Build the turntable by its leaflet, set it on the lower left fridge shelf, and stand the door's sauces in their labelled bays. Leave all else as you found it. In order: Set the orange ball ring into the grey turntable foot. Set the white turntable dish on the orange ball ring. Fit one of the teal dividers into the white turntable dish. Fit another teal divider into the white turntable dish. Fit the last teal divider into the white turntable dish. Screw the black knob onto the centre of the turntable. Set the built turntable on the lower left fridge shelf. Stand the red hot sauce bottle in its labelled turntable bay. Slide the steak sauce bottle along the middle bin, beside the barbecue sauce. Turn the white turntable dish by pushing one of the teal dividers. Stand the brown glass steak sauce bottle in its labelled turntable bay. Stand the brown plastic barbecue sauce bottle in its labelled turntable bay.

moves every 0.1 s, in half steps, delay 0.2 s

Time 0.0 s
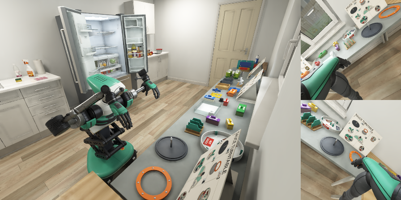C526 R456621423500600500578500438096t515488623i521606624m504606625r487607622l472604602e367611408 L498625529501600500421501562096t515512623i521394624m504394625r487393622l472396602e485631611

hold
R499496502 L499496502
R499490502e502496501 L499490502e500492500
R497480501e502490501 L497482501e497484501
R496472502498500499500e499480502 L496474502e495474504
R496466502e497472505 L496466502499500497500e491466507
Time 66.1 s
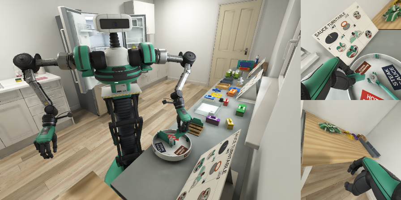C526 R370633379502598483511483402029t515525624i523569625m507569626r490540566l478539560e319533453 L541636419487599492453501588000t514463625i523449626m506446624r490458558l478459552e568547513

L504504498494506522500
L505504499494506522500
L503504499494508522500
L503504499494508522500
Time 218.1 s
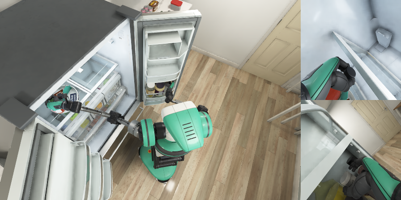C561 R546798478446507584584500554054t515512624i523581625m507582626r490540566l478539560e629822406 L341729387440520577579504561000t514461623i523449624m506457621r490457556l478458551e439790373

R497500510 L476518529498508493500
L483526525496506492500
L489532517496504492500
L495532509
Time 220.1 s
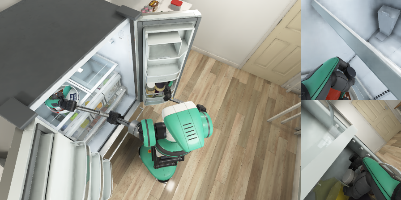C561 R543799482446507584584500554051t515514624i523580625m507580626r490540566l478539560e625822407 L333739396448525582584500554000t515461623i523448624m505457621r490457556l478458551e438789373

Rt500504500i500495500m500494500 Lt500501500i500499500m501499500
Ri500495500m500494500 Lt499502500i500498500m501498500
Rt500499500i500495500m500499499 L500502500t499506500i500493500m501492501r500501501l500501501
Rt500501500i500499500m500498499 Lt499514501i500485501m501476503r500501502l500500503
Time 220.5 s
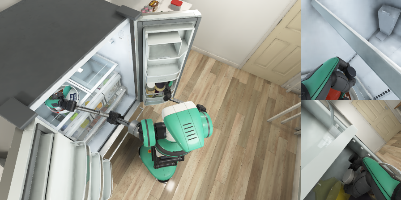C561 R543799482446507584584500554040t515518624i523573626m507572626r490540566l478539560e624822407 L333740396448526582584500554000t515464623i523446624m506454622r490457556l478458551e438789373

Rt500507499i500498499m500496498l501500499 Lt500518501i500483501m501470502r500502506l501502505
Rt501514498i500496499m499493498r500500497l501500497 Lt500514501i500485501m499473500r500501504l501501503
Rt501517497i499493499m499491498 Lt500507500m499490500r500501507l501502503
Ri499493499r500500497l501500497 Lt500501500i501496500m500500501l501501503
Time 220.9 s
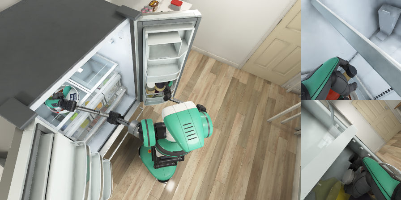C561 R543799482446507584584500554038t515518624i524572625m507572625r490540566l479539559e624822407 L333740396448526582584499554036t515480624i523430625m507427624r490459560l478460555e438789373

Rt501516497i499492498m500491497r500500497l501501497 Lm500504501r500501503
Rt502516497m500491497r500500497 Lr500500501l500500502
R500498500r500500497l500500498 L503498497r500500501
R504488498i500493499r500500497l500500498 L514492480
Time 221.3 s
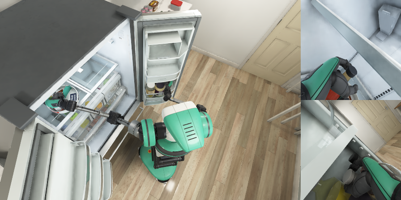C561 R543799482446507584584500554037t515519624i523571625m506571625r490540561l479540555e624822407 L333740396448526582584499554045t515483624i524424625m506423625r490460565l479461558e438789373

R511480493 L526486462
R524478483500500500500 L533486457500498500500
R536486475r499501499l500501499 L534492458500496500500
R544490471499500502500e541496487 L541502459498490499500
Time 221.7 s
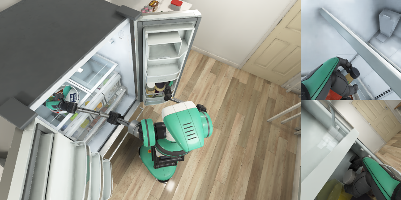C561 R545797481446507584584500554036t514519624i524570625m506571625r491540558l479540553e625821407 L336739391448526581584499554044t515483624i524424625m506424625r490460566l478461559e438790372

R547494471e547494484 L550516461495482496500
R550498476r500501499l500501499e551494482 L554536475495474493500
R550502479e553496476 L554554487494466492500
R544508484501500498500e541506469 L549570504492462491500e547570515
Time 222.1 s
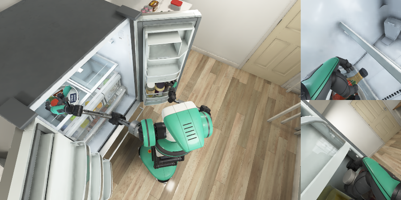C561 R554795475446508584584501554036t514519624i524570625m506571625r490541557l479541552e633821404 L345741382440528575578499562044t515483624i524424625m506424625r490460566l478461559e441795374

R534512489m500492498r500502499e527514463 L539574519492462491500e551564510
R519516495 L522582536492464491500e548554511
R506512499 L505582548492466491500e541538510
L491574552492470491500e526522509
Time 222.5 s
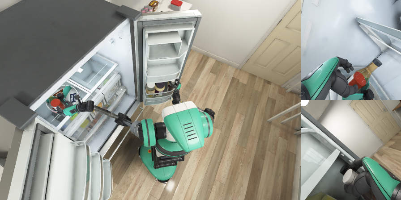C561 R562798472446508584584500554036t515519624i524570625m506571625r490542556l478542551e642822398 L354756383425535556559498581044t515483624i524424625m506424625r490460566l478461559e451809377

R497502500 L482556545495476493500
L476532514
L471508484498500499500
L472498472498506499500
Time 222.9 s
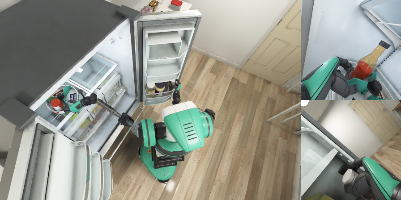C561 R563799472446507584584500554036t515519624i524570625m507571625r490543556l478542551e643823397 L352770392418542538542500591044t515483624i524424625m506424625r490460566l478461559e457814379

L473496473500508500500
L471498476500510500500
L465498477500512500500t501498500
L458500479500514500500
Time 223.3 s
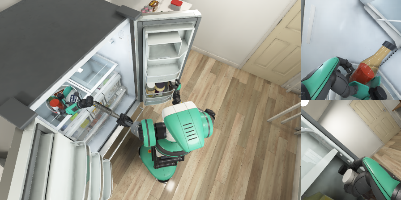C561 R563799472446508584584500554036t515519624i524570625m507571625r490543556l478542551e643823397 L346770387419542541546500589046t514484624i524424625m506424625r490460566l478461559e454813377

L454498481502514501500
L452498486502514501500t502497500
L452500492500512500500
L451500496500512500500t502496500
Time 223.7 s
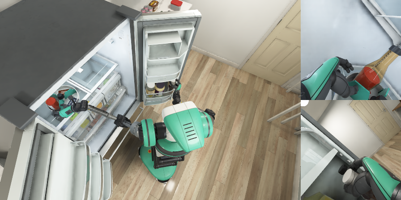C561 R563799472446508584584500554036t515519624i524570625m507571625r490543556l478542551e643823397 L338770383424542550555500584046t514484624i524424625m506424625r490460566l478461559e449810374

L452498502500514500500
Rt503517497i498493498 L454498506500512500500
L458500510500512500500t501497500
L463502514500510500500
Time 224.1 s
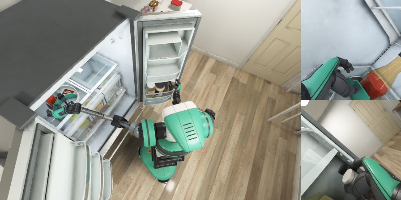C561 R563799472446508584584500554036t515519624i524570625m507571625r490543556l478542551e643823397 L327770384429542557563500578044t515483624i524424625m506424625r490460566l478461559e444804371

L467500515500510500500
L473500514500508500500
L481498510500506500500
L495492503t500499500
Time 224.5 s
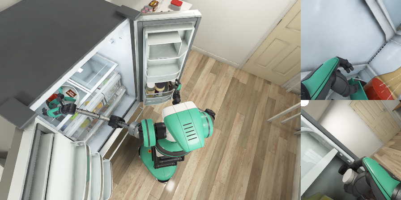C561 R563799472446508584584500554036t515520624i523571625m507571626r490543556l478542551e643823397 L320770387435543563569500572043t516481625i524424625m506424625r490460566l478461559e439797368

L509482492t500500499
L524468481t500501500
L533458472t499502500e499506494
L537452468
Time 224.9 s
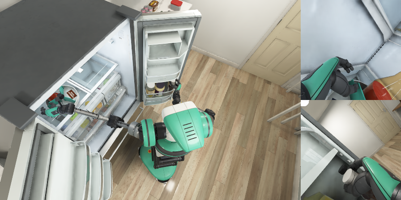C561 R563799472446508584584500554036t515520624i523571625m507571626r490543556l478542551e643823397 L320768386435543563570500571042t516481624i524424625m506424625r490460566l478461559e438796367

L535454467
L525466476
L514480486
L508488494
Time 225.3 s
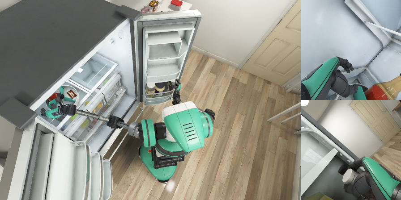C561 R563799472446508584584500554036t515520624i523571625m507571626r490543556l478542551e643823397 L328757379435542563570500572044t515482624i524424625m506424625r490460566l478461559e438796367

hold
L501498498
hold
hold
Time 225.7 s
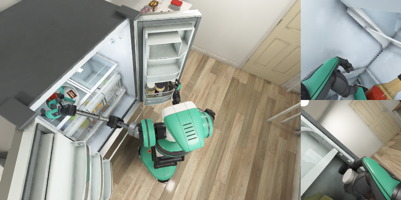C561 R563799472446508584584500554036t516520624i523571625m507571626r490543556l478542551e643823397 L329756378435543563570500572044t515482624i524424625m506424625r490460566l478461559e437796367

hold
Rt501516497
hold
L499500502
hold
L499500502
hold
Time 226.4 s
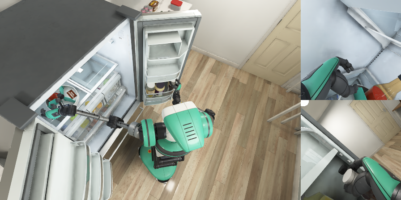C561 R563799472446508584584500554036t515520624i523571625m507571626r490543556l478542551e643823397 L329756378435543563570500572044t515482624i524424625m506424625r490460566l478461559e437796367

hold
hold
L500498500e493508477
L499496502e488514454
L499496502499502502500e486512445
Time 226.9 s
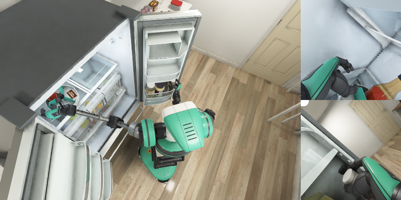C561 R563799472446508584584500554036t515520624i523571625m507571626r490543556l478542551e643823397 L329756378435543563570500572044t515482624i524424625m506424625r490460566l478461559e437796367

L500496503e487510446
L503496503e487506446
L502496504e487500446
L502494504e489496447
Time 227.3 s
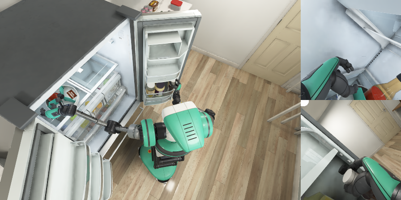C561 R563799472446508584584500554036t515520624i523571625m507571626r490543556l478542551e643823397 L328756378435543563570500571044t515482624i524424625m506424625r490460566l478461559e434798356

L502496504e492494447
L502498504502502501500e492492450
Rt501512498i500495499m500494499 L506496505t500503500i500497500m500497500e496494458
Rt501504500i500498500m500498500 L529502516502502501500t500507500i500494500m500493500e504514480
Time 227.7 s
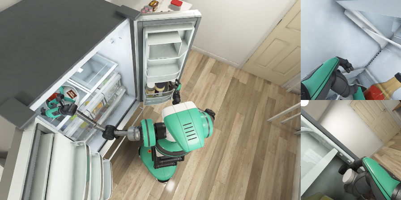C561 R563799472446508584584500554036t515520624i523571625m507571626r490543556l478542551e643823397 L329756378435543563570500572044t515482624i524424625m506424625r490460566l478461559e432798345

Rt500499500i500501500m500501500 L555506524500502503500e513534497
Rt500499500 L579510536502504504500e522552508
Rt500498500i499502500m500502500 L597510543503504505500e526554509
Rt500498500i500502500m500502500 L603514545503504505500e529554508
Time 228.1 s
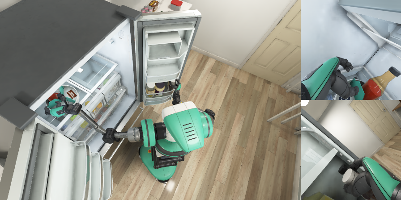C561 R563799472446508584584500554039t515518625i523572625m507572626r490543556l478542551e643823397 L337757381435541564571500571056t515488624i524418625m506417625r490460566l478461559e433801340

Rt500495500i500506500m500507500r500499501l500499501 L601514546503504505500e529548508
Rt500495500i500507500m500508499r500499502 L602518549502504504500e528544507
R503500497i500506500r500498506l501498505 L600520551502504504500e529540506
R512498482r500499504l501499504 L599522552503504505500e527536504
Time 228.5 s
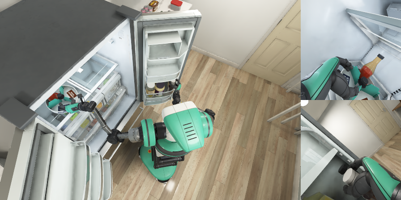C561 R563799472446508584584500554047t515515625i523577625m507577626r490542557l478541552e643823397 L358759391435536567572501569057t515489624i524418625m506417625r490460566l478461559e439812341

R522496466l501498504 L598522554503504505500e526530503
R530502463503502500500r500498503l501499503 L601524554503504505500e523526503
R535508469503506500500r500498503 L599522552503504505500e519520505
R547526477503512500500r500499503l500500502e528508459 L598524554502504504500e516518508
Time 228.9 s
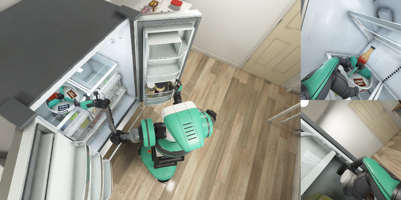C561 R566799468446508584584500554054t515512625i523581625m507582625r490541561l479539556e646822395 L380763402435532569574503568057t515489624i524418625m506417625r490460566l478461559e445820342

R564542482504518498500i501500500e530516442 L597524556501504506500e511512512
R577554488501520498500r500501501e534516427 L598524554502504507500e509508515
R586558493497518497500r500501501l500501501e533514418 L599524552503504505500e508506519
R591560496491516495500e529508413 L599522552503504505500e509502528
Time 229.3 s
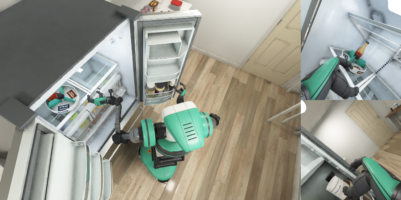C561 R578806463455506589589498546054t515512624i524581625m507582625r490539565l479538559e653823386 L401768413435527571575505566057t515489624i524418625m506417625r490460566l478461559e448823343

R592560498488516496500e524504414 L599522552503504505500e511502534
R592558498485516496500e520500416 L599522550503506505500e512504539
R592560495483514496500e511500416 L599524547503506505500e517506542
R592558495480514496500e504502416 L602524542503508505500e523510542
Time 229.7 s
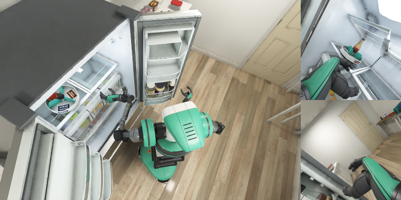C561 R597819462465513593594498535054t515512624i524581625m507582625r490540566l479539560e660825368 L422772423436523574576506564057t515489624i524418625m506417625r490460566l478461559e450824348

R592558495480514496500e492506418 L603524538503510505500e527512540
R595558495481514495500e479510421 L606522532503512505500e531514535
R593556493483514496500e470516426 L607522527503514505500
R588552494483514496500e465518438 L608522523503518505500
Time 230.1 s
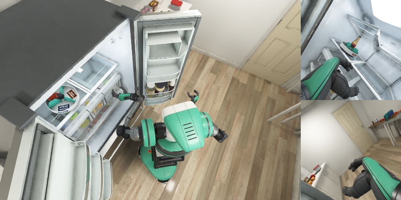C561 R617832461475527593596500527054t515512624i524581625m507582625r490540566l479539560e661824350 L444777432440518578580508560057t515489624i524418625m506417625r490460566l478461559e454826357

R581550496483512496500e480506461 L607522520503520505500e549524522
R564538498487510497500e500494482 L607520517503520505500e552524519
R544526497491506498500 L610522514503522505500e546520517
R523514498496504499500 L609522509505524504500e540516512
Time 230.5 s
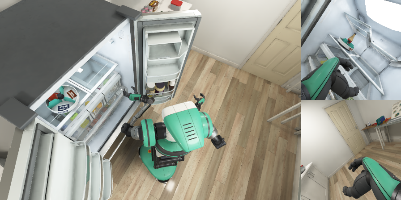C561 R636843460483540590598500518054t515512624i524581625m507582625r490540566l479539560e656827337 L468782436449514585586509550057t515489624i524418625m506417625r490460566l478461559e463830363

R506504499497502500500 L609520506503528503500e538514510
L608516503503530503500e536512509
R497498500 L608516500502532504500e538512508
L608514503502532504500e538510508
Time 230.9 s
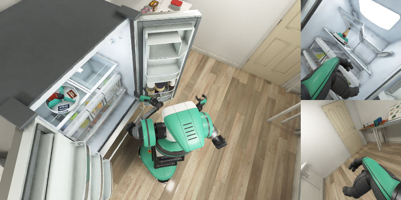C561 R640846460485543589599500516054t515512624i524581625m507582625r490540566l479539560e657825336 L492786438465510593594510534057t515489624i524418625m506417625r490460566l478461559e472834366

L609512509500532503500e540508512
L608510513502532501500e541504516
L607510517500532503500e541504516
L606508525499530502500e548502521
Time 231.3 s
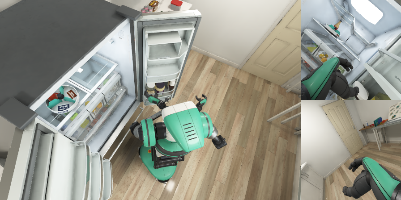C561 R640846460486543589599500516054t515512624i524581625m507582625r490540566l479539560e657825336 L516788438487509599599512512057t515489624i524418625m506417625r490460566l478461559e481836367

L605506529496528499500e555498524
L606504535491524495500e570494528
L605502536485516493500e583486531
L596502534478508489500e587470545
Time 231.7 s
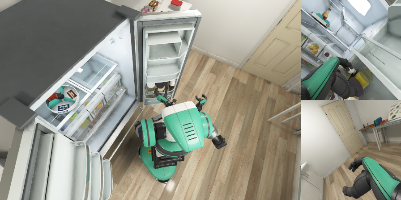C561 R640846460486543589599500516054t515512624i524581625m507582625r490540566l479539560e657825336 L539790443507510599599512492057t515489624i524418625m506417625r490460566l478461559e491837372

L583502529473500489500e579458552
L558502521478496489500e560462541
L534500512485496493500e538472526
L515498504493498496500
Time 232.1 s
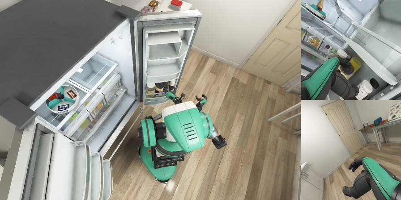C561 R640846460486543589599500516054t515512624i524581625m507582625r490540566l479539560e657825336 L559791450512524596599503487057t515489624i524418625m506417625r490460566l478461559e509831381

L504498501496500499500
hold
L500500500
hold
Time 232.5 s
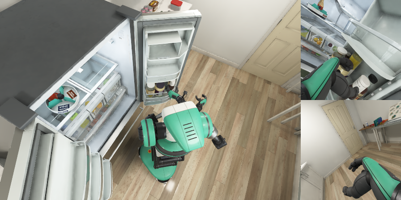C561 R640846460486543589599500516054t515512624i524581625m507582625r490540566l479539560e657825336 L562791451511529595599500488057t515489624i524418625m506417625r490460566l478461559e515827384

hold
L498510522503504500500e484498507
L497522542506506499500e468492518
L500526554e469480529
L506524556e477470535
L511520556497500500500e492466535
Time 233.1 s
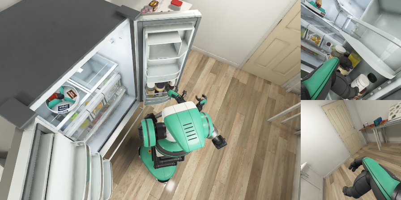C561 R640846460486543589599500516054t515512624i524581625m507582625r490540566l479539560e657825336 L562793455514528595599500486057t515489624i524418625m506417625r490460566l478461559e512826386

L512514551496498499500e503466531
L511510543496496499500e509466528
L508508538e507468523
L504506529498498499500e503476518
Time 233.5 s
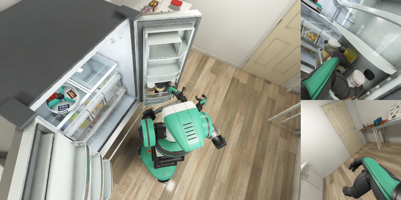C561 R640846460486543589599500516054t515512624i524581625m507582625r490540566l479539560e657825336 L564798467513528595599500486057t515489624i524418625m506417625r490460566l478461559e510820393

L502504520e500482513
L501502508
L500500503
hold
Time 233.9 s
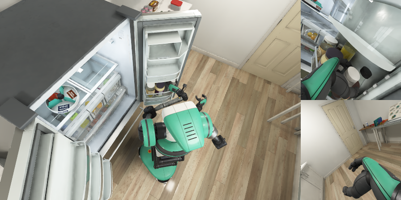C561 R640846460486543589599500516054t515512624i524581625m507582625r490540566l479539560e657825336 L566800473511529595599500488057t515489624i524418625m506417625r490460566l478461559e511814397

hold
Lt500496500i500503500m500502500
Lt500493500i500505500m500505500
Li500505500
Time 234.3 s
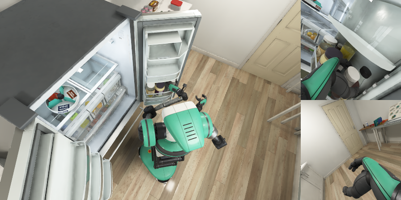C561 R640846460486543589599500516054t515512624i524581625m507582625r490540566l479539560e657825336 L566800474512529595599500488057t515489624i524418625m506417625r490460566l478461559e510814397

Lt500496500i500505500m500504500
Lt500496500i500505500m500504500
Li500505500m500504500
Lt500496500i500505500m500504500
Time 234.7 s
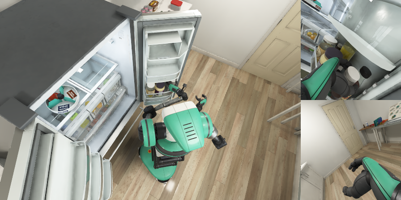C561 R640846460486543589599500516054t515512624i524581625m507582625r490540566l479539560e657825336 L566800474512529595599500488045t515482624i524424625m506422625r490460566l478461559e510814397

Lt500496500i500505500m500504500
Lt500496500i500505500m500504500
Lt500501500i500505500m500504500
Li500505500m500504500
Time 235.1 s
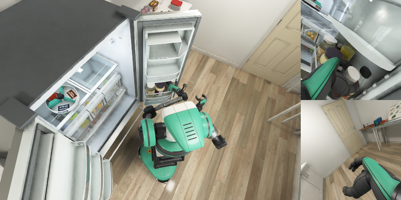C561 R640846460486543589599500516054t515512624i524581625m507582625r490540566l479539560e657825336 L566800474512529595599500488035t515479624i524430625m506427625r490460566l478461559e510814397

Li500506500m500499500
Li500506500
Lt501492499i499503499m500503499
Lt502479495i498507497m500509497r500500498l501499498
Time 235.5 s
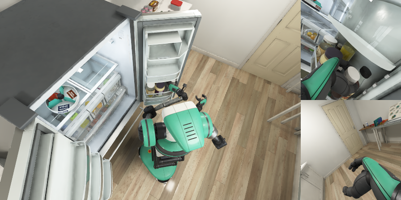C561 R640846460486543589599500516054t515512624i524581625m507582625r490540566l479539560e657825336 L566800474512529595599500488033t515480625i524436626m506430625r490460566l478461559e510814397

Lt503470491i497512495m500514496r500500497
L500496500t502470491i498514495m500513496r500500497l501499497
L498484499502500501500r500500497e491486511
L497472495504502501500r500500497l500500498e484474520
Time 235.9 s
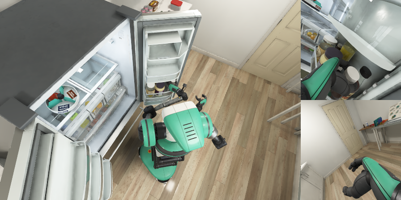C561 R640846460486543589599500516054t515512624i524581625m507582625r490540566l479539560e657825336 L566800474512529595599500488026t516476624i523438625m506432624r490459564l479460558e510814397

L494468492506502502500r500499497l500500498e478476518
L491472485509504505500l500500498e476482514
L491478482512504507500r500499498l500499498e471486510
L491482480515504507500e471488507
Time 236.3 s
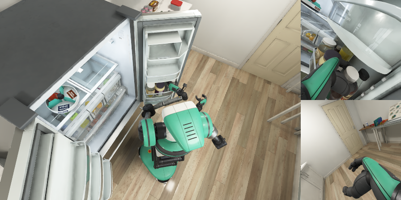C561 R640846460486543589599500516054t515512624i524581625m507582625r490540566l479539560e657825336 L565796473512527595599501487023t516475624i524439624m507434624r490458560l479460555e508810400

L493486477515504507500m499511495r500499498l500499498e473494504
L496490473518504507500
L499492473521502506500e485512493
L500492474522502508500e493520487
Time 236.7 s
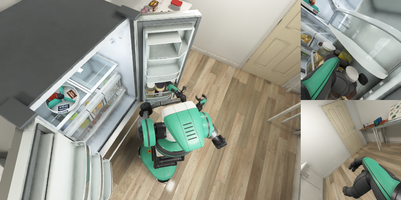C561 R640846460486543589599500516054t515512624i524581625m507582625r490540566l479539560e657825336 L563792469514518597598508484022t515474623i524439624m507434624r490456558l478459552e502808401

L502492476522502508500e497526485
L503492477522500508500e500526484
L505492475522500505500r500501499e503526484
L506486474522500505500e504524483
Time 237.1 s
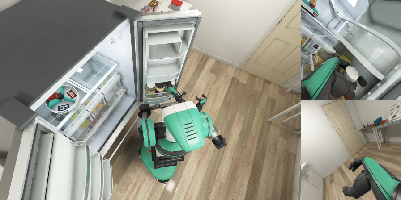C561 R640846460485543589599500516054t515512624i524581625m507582625r490540566l479539560e657825336 L563790464515504599598515484022t515474624i524440624m507435624r490456557l478459552e499812399

L507482472520500504500e505522484
L507476469517500504500e505520484
L508468468515502504500e507518485
L508460468512502502500
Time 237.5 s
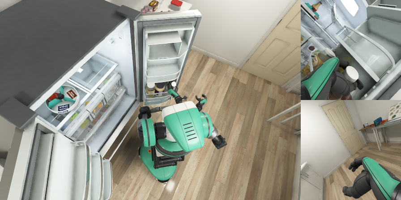C561 R640846460486543589599500516054t515512624i524581625m507582625r490540566l479539560e657825336 L564787458515489598597520487022t516474624i523440624m507435624r490456556l478459551e500817396

L508456465507502501500
L505448463503504500500
L498438455496504502500
L487428446490502502500e506480515
